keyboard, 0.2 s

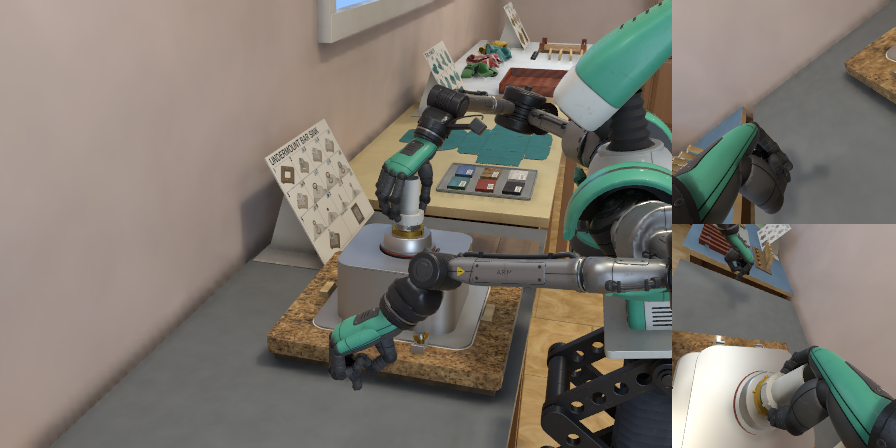R 140 500 1378, 1 100 0, -81 1 -58, 50, tips 14 15 124, 20 79 125, 4 79 125, -13 74 122, -28 76 109. L 32 609 949, -1 100 0, 98 1 -21, 0, tips 22 -44 81, 17 -48 125, 6 -43 75, -10 -40 66, -22 -38 60. Base. Camera 1513, 0 36 93, 100 0 0

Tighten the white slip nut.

R> s1 e21 x14 thumb 0 -6 1 index 0 4 1 middle 0 3 1
